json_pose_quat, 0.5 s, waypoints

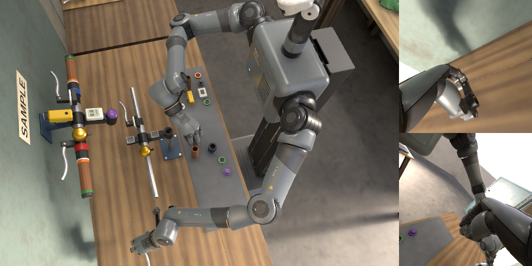R 395 125 1176, -10 35 -93, -47 81 36, 0, tips 17 39 123, 24 52 125, 6 51 124, -13 41 61. L 659 389 904, -8 -13 -99, -97 -21 11, 70, tips 17 -5 124, 28 -91 125, 6 -91 125, -14 -42 56. Base. Camera 521 539 2210, -13 -39 -91, -97 25 3
{"right": {"position": [0.395, 0.125, 1.176], "rotation": [0.003, 0.247, -0.951, -0.186], "gripper": 0.000, "thumb": [0.017, 0.039, 0.123], "index": [0.024, 0.052, 0.125], "middle": [0.006, 0.051, 0.124], "ring": [-0.013, 0.041, 0.061]}, "left": {"position": [0.659, 0.389, 0.904], "rotation": [0.078, 0.777, -0.624, 0.011], "gripper": 0.070, "thumb": [0.017, -0.005, 0.124], "index": [0.028, -0.091, 0.125], "middle": [0.006, -0.091, 0.125], "ring": [-0.014, -0.042, 0.056]}, "base": [0.000, 0.000, 0.000]}

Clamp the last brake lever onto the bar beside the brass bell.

{"right": {"position": [0.362, 0.106, 1.101], "rotation": [0.008, 0.190, -0.976, -0.110], "gripper": 0.048, "thumb": [0.017, 0.014, 0.124], "index": [0.026, 0.080, 0.125], "middle": [0.006, 0.079, 0.125], "ring": [-0.013, 0.040, 0.066]}, "left": {"position": [0.626, 0.348, 0.966], "rotation": [0.089, 0.735, -0.672, 0.011], "gripper": 0.055, "thumb": [0.019, -0.022, 0.123], "index": [0.027, -0.083, 0.125], "middle": [0.006, -0.083, 0.124], "ring": [-0.013, -0.042, 0.056]}}
